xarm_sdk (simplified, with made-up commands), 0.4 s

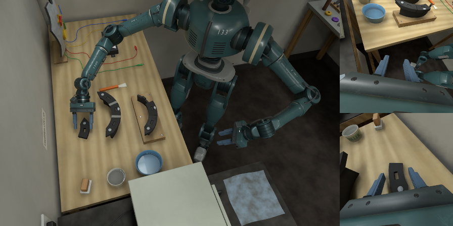R 630 -376 31, 66 38 -65, 50 -86 0, 63. L 411 241 126, 18 -69 -70, -97 -24 -1, 40. Base. Camera 1061 258 1139, -53 -23 -82, -47 88 6
right.set_servo_cartesian([630.5, -375.6, 31.4, 179.6, -49.3, 30.6])
right.set_gripper_position(490)
left.set_servo_cartesian([410.5, 241.5, 126.1, -179.1, -45.3, -76.7])
left.set_gripper_position(312)
base.move(0.0, 0.0, 0.0)

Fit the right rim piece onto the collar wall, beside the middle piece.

right.set_servo_cartesian([635.0, -369.6, 14.9, 180.2, -50.2, 30.1])
right.set_gripper_position(460)
left.set_servo_cartesian([410.6, 241.4, 126.0, -178.9, -45.3, -76.9])
